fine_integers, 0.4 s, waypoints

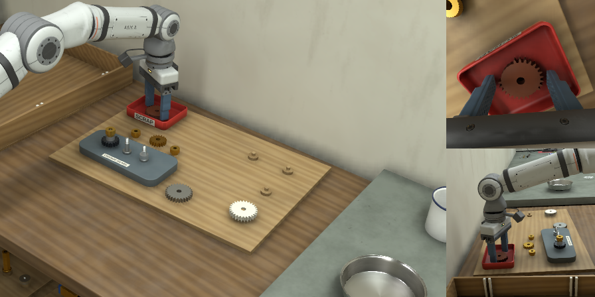R 796 -54 35, 0 1 -100, 40 92 1, 64. Base. Camera -466 -998 948, 72 43 -54, 55 -83 9
79592,-5421,3490,6345,30765,90,6419,0,0,0

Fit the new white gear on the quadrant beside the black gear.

79319,-6041,5614,6412,30755,88,6820,0,-5,3
